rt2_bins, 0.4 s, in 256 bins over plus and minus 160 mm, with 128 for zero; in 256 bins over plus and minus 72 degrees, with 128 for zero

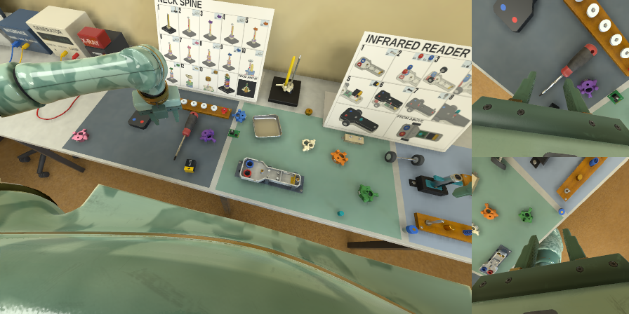R 318 -420 1009, 0 0 -100, -56 -83 0, 45. L 417 318 907, 10 17 -98, 50 -86 -9, 50. Base. Camera 123 16 1363, 43 11 -89, 25 -97 0

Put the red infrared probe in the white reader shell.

0 128 128 128 128 128 128 151 150 110 104 115 138 82 138 128 128 128
